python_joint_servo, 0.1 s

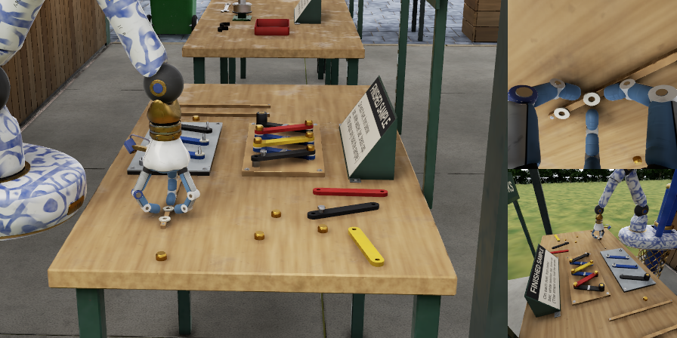R joints -12 25 -3 127 3 28 -37, 415 62 867, 0 0 -100, 71 70 0, 34, tips 0 -25 133, 22 13 132, -22 12 132. Torso joints 538. Base. Camera 1043 -1329 1491, -29 90 -34, 95 31 0
arm.servo_j([-0.215, 0.439, -0.049, 2.216, 0.048, 0.486, -0.648])
arm.gripper.move(0.034)
arm.move_thumb(0.000, -0.025, 0.133)
arm.move_index(0.022, 0.013, 0.132)
arm.move_middle(-0.022, 0.012, 0.132)
torso.move(0.538)
base.move(0.000, 0.000, 0.000)

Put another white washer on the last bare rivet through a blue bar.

arm.servo_j([-0.216, 0.439, -0.050, 2.216, 0.048, 0.484, -0.647])
arm.gripper.move(0.024)
arm.move_thumb(0.000, -0.019, 0.133)
arm.move_index(0.017, 0.011, 0.132)
arm.move_middle(-0.018, 0.010, 0.132)
